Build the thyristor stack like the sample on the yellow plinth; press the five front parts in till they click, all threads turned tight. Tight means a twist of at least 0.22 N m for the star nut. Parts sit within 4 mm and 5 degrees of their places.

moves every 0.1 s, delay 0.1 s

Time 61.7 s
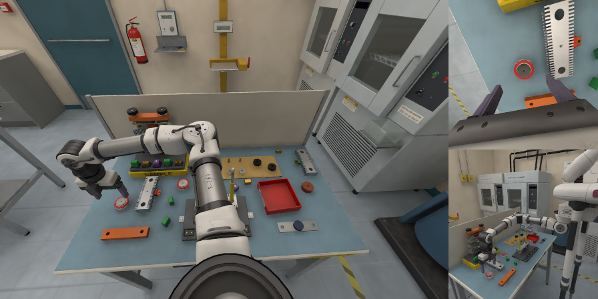C543 R392643335500600500600500506090e483574338

R501500500e493462493
R501501500499500500500e491461490
Re488463488
Re487465486
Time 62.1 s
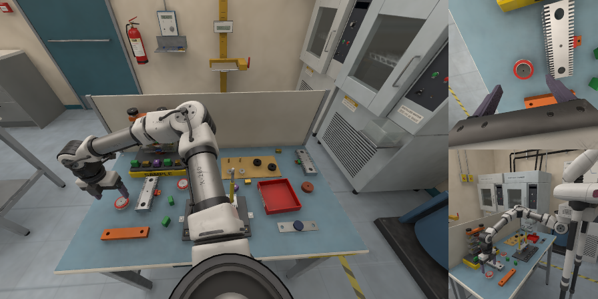C543 R393644335500600500600500506090e480558335

Re486468485
Re485470483
Re487476485
hold
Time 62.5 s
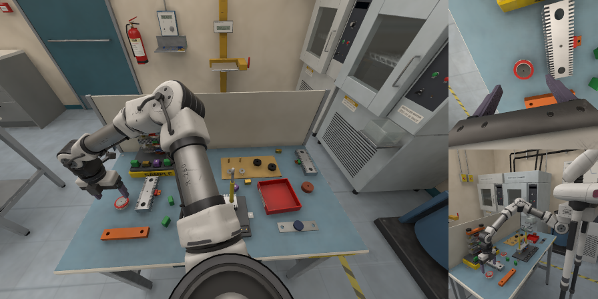C543 R392643336500600500600500506090e474544328

hold
hold
R501510503500500500483e501510505
R501520505e502522511
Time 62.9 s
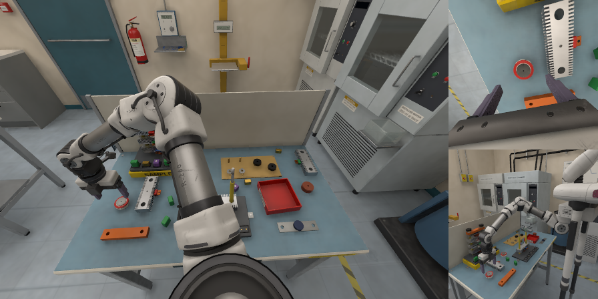C543 R392644336500600500600500506090e472541326

R501530506e503533515
R501534505e504538515
R501530503e504535512
R500521501e501521506
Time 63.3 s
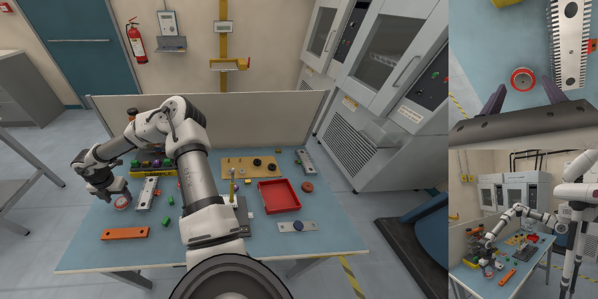C543 R393657338500600500600500506073e474554332

R500510500e499508502
R500503500e499504501
hold
hold
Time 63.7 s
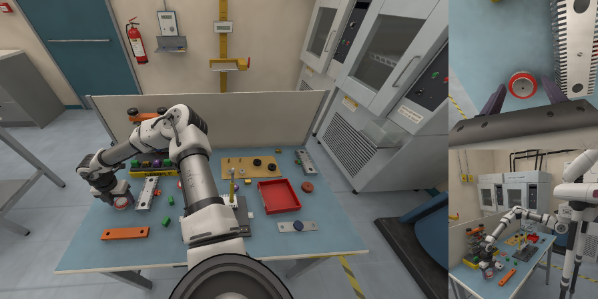C543 R393661338500600500600500506073e474560334

R500500500500500500467
hold
hold
hold
hold
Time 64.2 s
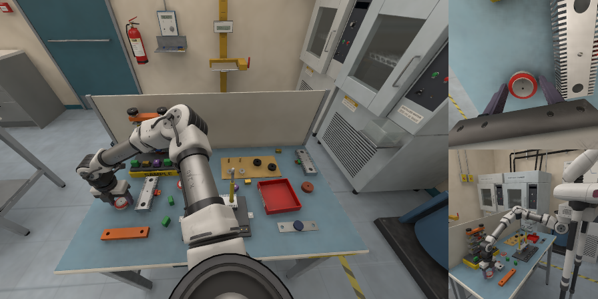C543 R393661338500600500600500506057e474560334

hold
R500498500
R501489500
R502476500
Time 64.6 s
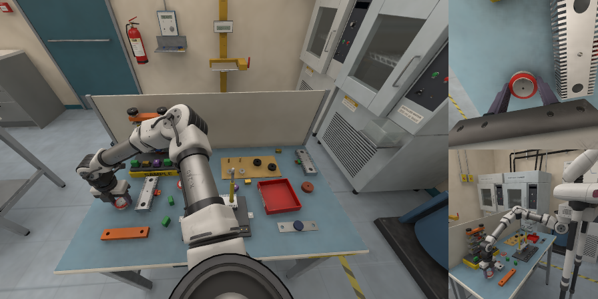C544 R393660338500600500600500506052e474560334

R508460499501502500500
R516450498500504499500e527480501
R528448498500506499500e541489505
R539452498499508500500e552495506
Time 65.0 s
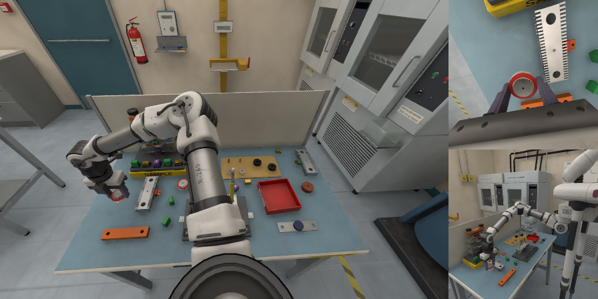C543 R398643337500600500600500502052e481552333

R547458498500510500500e558501505
R551462497500512500500e559501501
R553465497499513499500e558499496
R554465498499512499500e556496491
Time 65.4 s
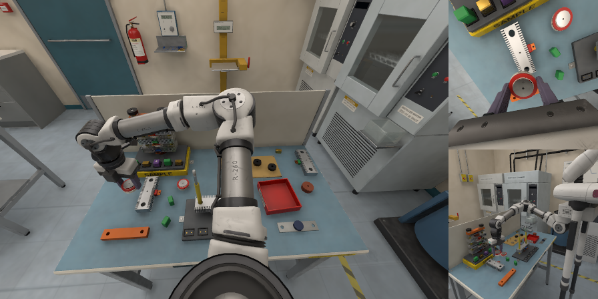C543 R418625337500600501599501486052e504551335

R554465497499512499500e555502489
R554465497500512499500e554498484
R553465497500513500500e552492478
R553464497499513500500e550500478
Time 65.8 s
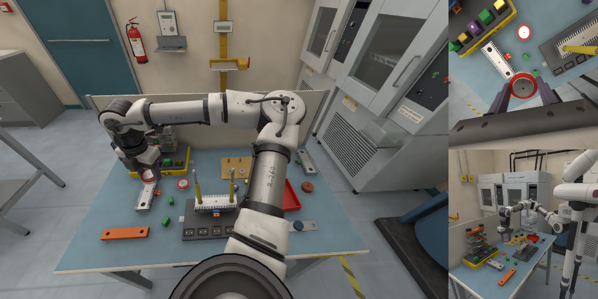C544 R440610336500600501595500469052e528550330

R553464497499512499500e547504477
R553465499499512499500
R553466498500513500500
R554468497500513500500
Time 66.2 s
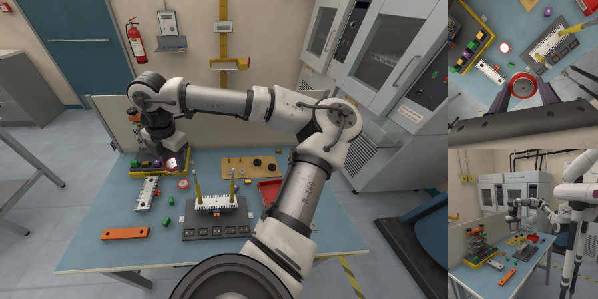C544 R463595335500600500588500452052e548549319

R554478497499512499500e539493459
R551492499499512499500e535499461
R540516499499510500500e531511469
R529537499500506500500e524521480
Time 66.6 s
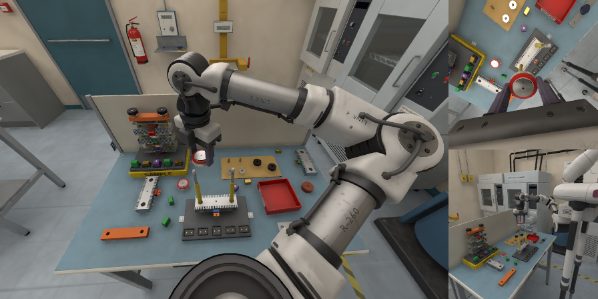C543 R485588334500600500578500437052e565546302

R516552500500503500500e517526491
R507559500e510528499
R502562500500501500500e506528503
R501561500e505529504
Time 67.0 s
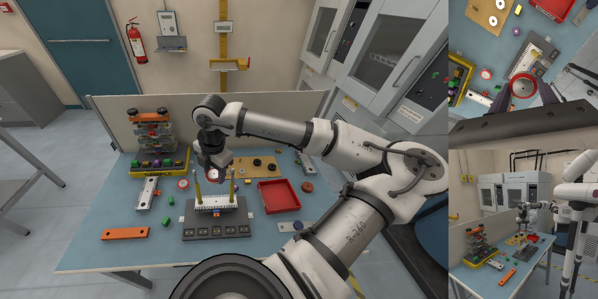C543 R491611333500600500575500434052e573557297

R501558500
R500553500
R500539500
R500524500
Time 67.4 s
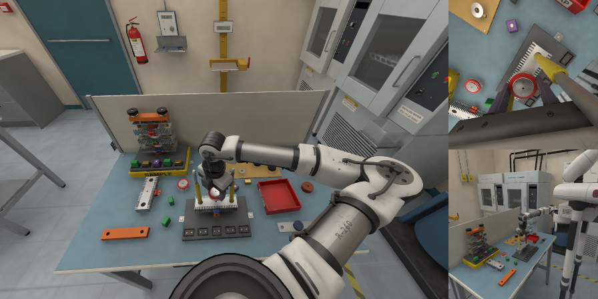C543 R491636333500600500575500434052e574569299

R500511500
hold
hold
hold
hold
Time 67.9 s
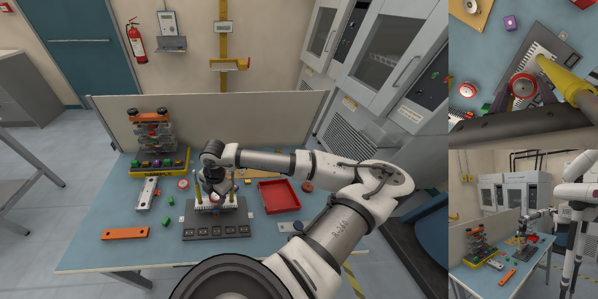C543 R491641333500600500575500434052e574572299

R500500498500500501500
R499502497
R499504497
R499505499
R500505500
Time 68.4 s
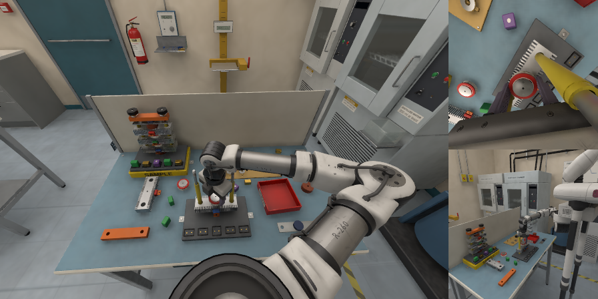C543 R491642332499600500575500434052e575573299

R500505500
hold
hold
hold
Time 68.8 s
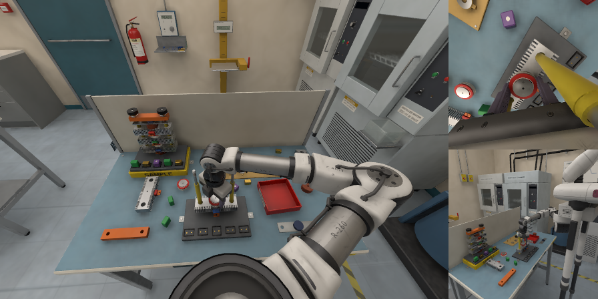C543 R490644332499600500575501434052e575574299

hold
hold
R500500500500500500510
hold
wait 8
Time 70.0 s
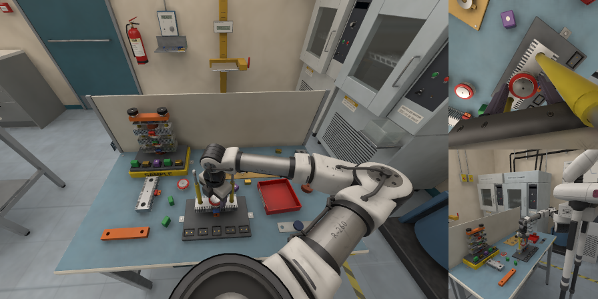C543 R490644332499600500575501434062e575574299

R500489500
R500475500
R500459500
R500447500e500477495
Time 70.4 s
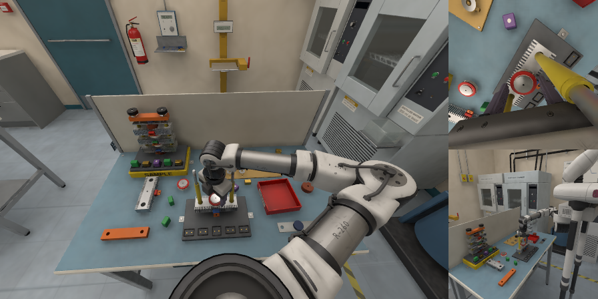C544 R490639332499600500575501434062e575571299

R500440500e498474495
R500438500500499500500e496472495
R501438502500495499500e496473496
R503441505500490499500e495478498
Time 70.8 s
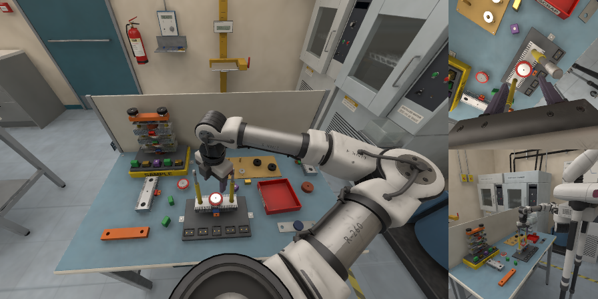C543 R491614333499600501575501434062e574560296

R507453509500482500500
R511468514500474500500
R514486518500467499500e501498498
R515501520500462499500e502500497
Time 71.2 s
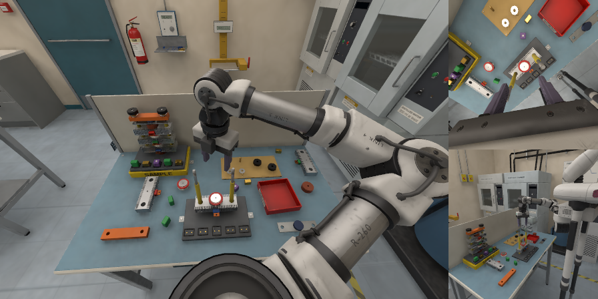C543 R494594336499600501589501455062e573555296

R516511520500461499500e503502496
R516516520500461500500e504511499
R516518521501460500500e504507497
R517518521501460499500e503507498
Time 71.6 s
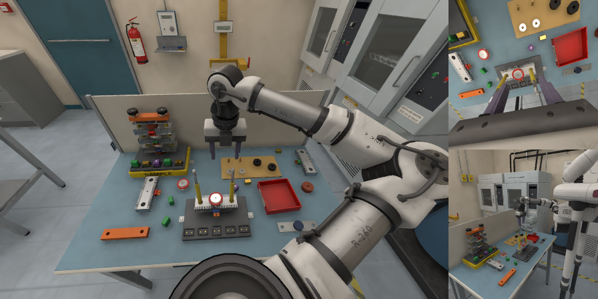C543 R500597344499600500600501510062e574556295

R517517520501460499500
R516517520501460499500
R516518520501460499500
R516518520500460499500e501506501
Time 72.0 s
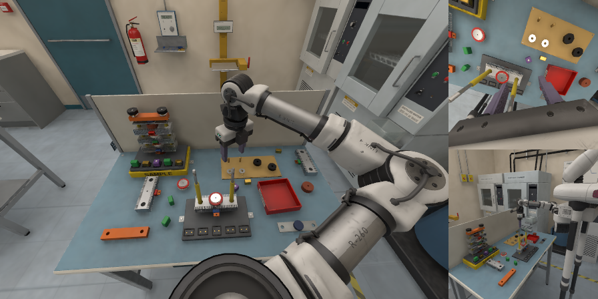C543 R507604353499600500577500563062e575562295

R516517520500461499500e501500499
R517517520501461499500
R517518520501460500500
R516517521500460500500
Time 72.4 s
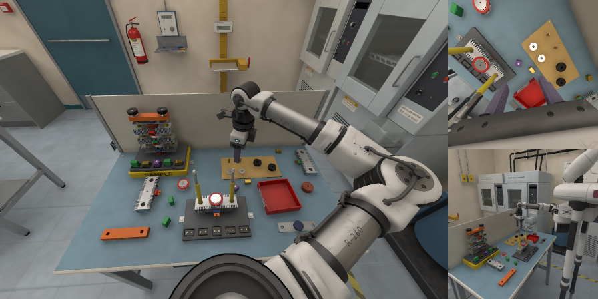C543 R514612362500600500530500595062e576566296

R516517521500460499500
R516517520501460499500
R516518520501460499500
R517518520501460499500
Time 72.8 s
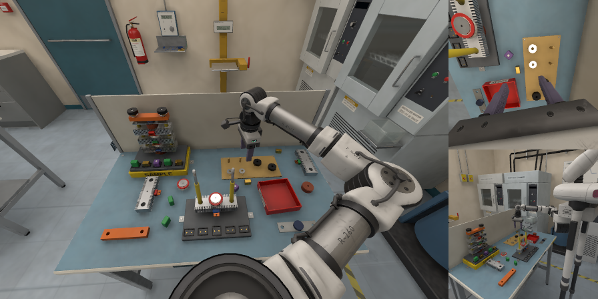C543 R521620370499600499472500596062e575572298

R517517521501460499500
R516517520501461499500
R516517520501461499500
R516517520500460499500
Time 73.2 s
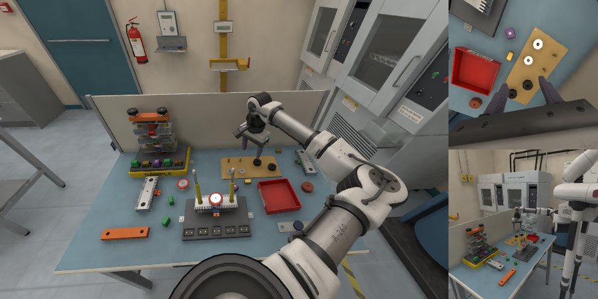C543 R528628379500600500423500564062e574576300

R516516520500462499500
R514515518501466499500
R511512513501474499500
R507508508500483499500
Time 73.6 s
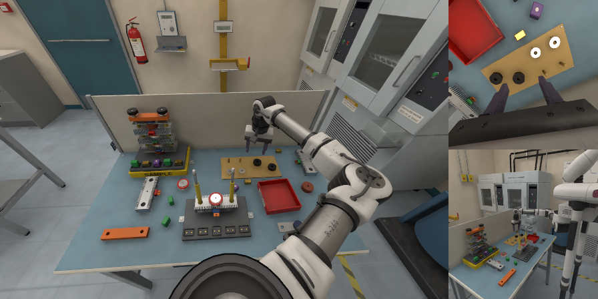C543 R535635387499600500401500515062e572579304

R503503504500491499500
hold
hold
hold
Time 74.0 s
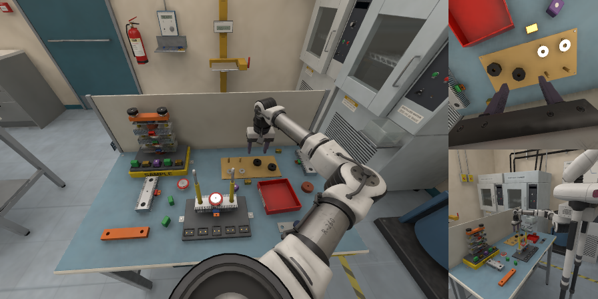C543 R537637389500600500400500498062e571580305

B500499500
B501495500
B502489500
B504482500
B505476500
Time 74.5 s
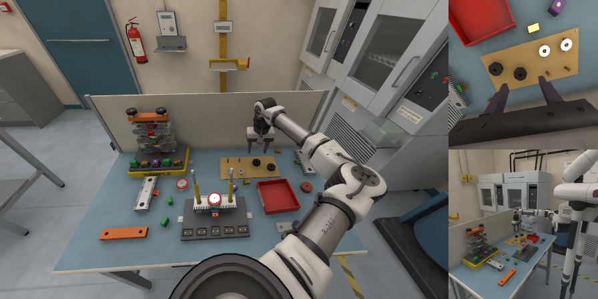C543 R537637389501600500400501498062e571580305

B506471500
B507468500
B508464500
B508461500
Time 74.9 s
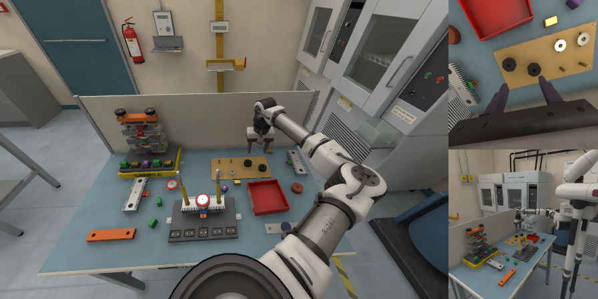C543 R537637389500600500400500499062e571580305

B508459500
B508458500
B509458500
B509459500
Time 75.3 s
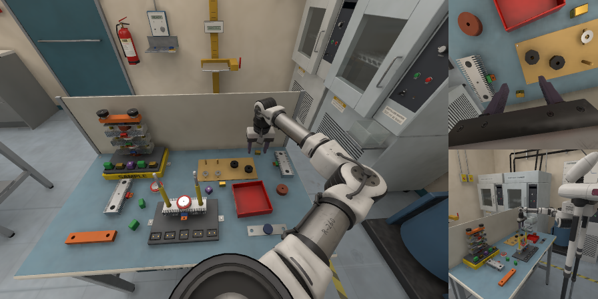C543 R537637389500600500400500499062e571580305

B508460500
B508463500
B507466500
B506471499
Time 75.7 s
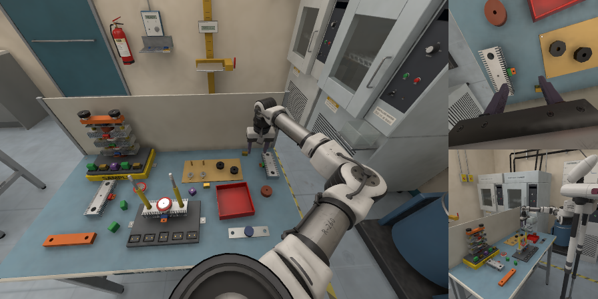C543 R536637389500600500400500499062e571580305

B505475500
B504481500
B503487500
B502493500
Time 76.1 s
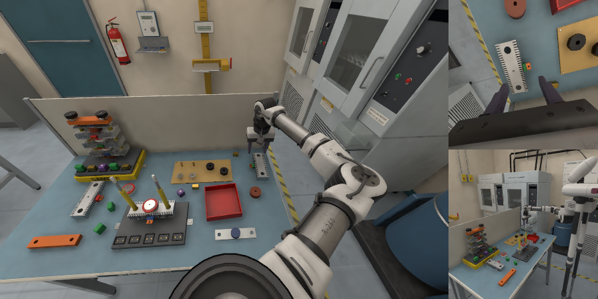C543 R536637389500600500400500499062e571580305

hold
hold
hold
hold
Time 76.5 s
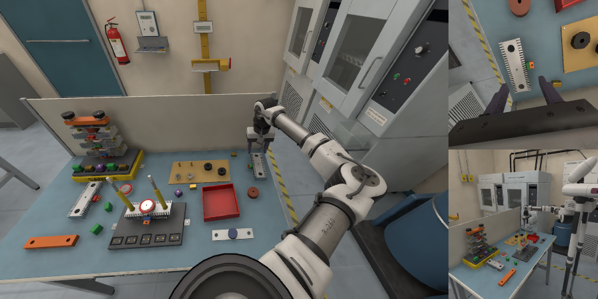C543 R537637389500600500400500499062e571580305

hold
R503511500500500500539
R506521501
R506524501
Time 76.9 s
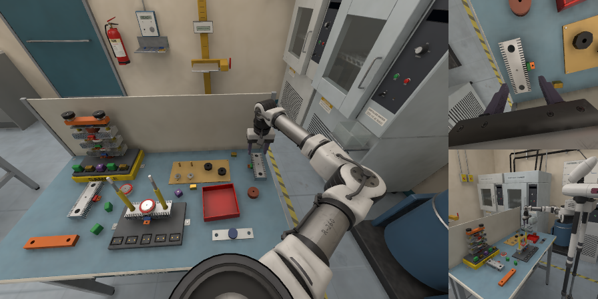C543 R537640389500600500400500498062e571581305

R503521500
R501512500
R500504500
hold
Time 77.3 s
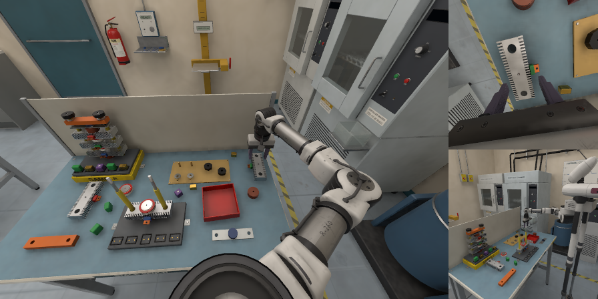C543 R539647389500600500400500499069e571585304

hold
hold
hold
R499508497501500501500
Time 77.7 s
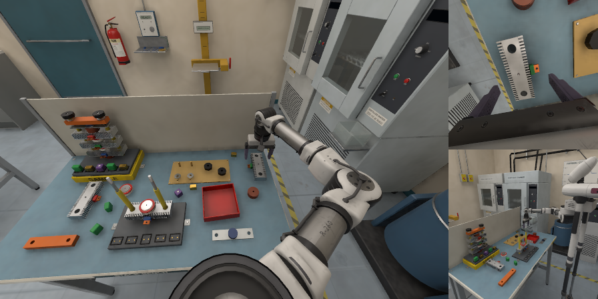C543 R539647389500600500400500498101e571585304

R498518494
R499527494
R500530497500501500500
R499526498
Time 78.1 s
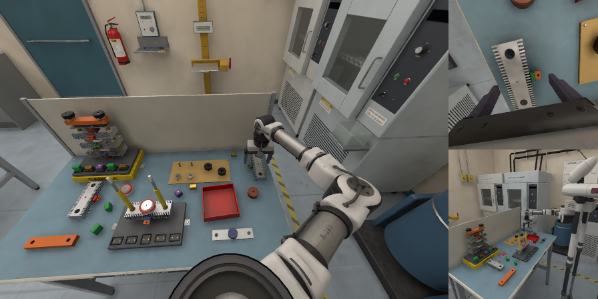C543 R538656387500600500400500499101e572588303

R500518500
R500509500
R500503500
hold
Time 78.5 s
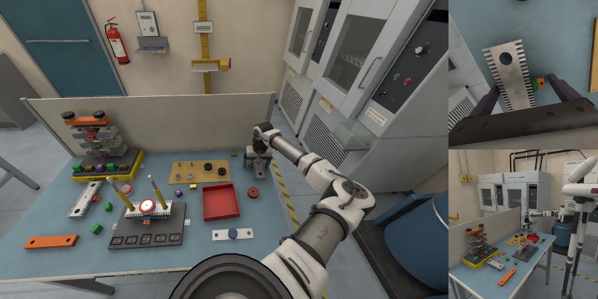C543 R538662386500600500400500499101e571592302

hold
R500500500500500500467
hold
hold
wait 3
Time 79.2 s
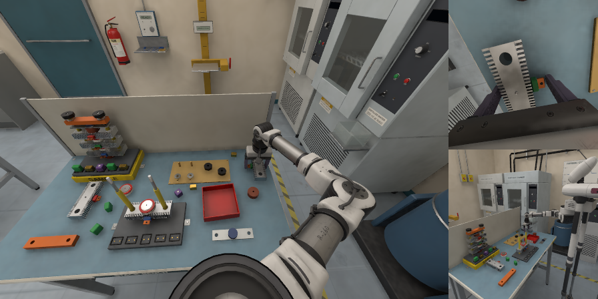C543 R538662386500600500400500499083e571592302

hold
hold
R500494500
R500483500500501500500
R499469498500506500500
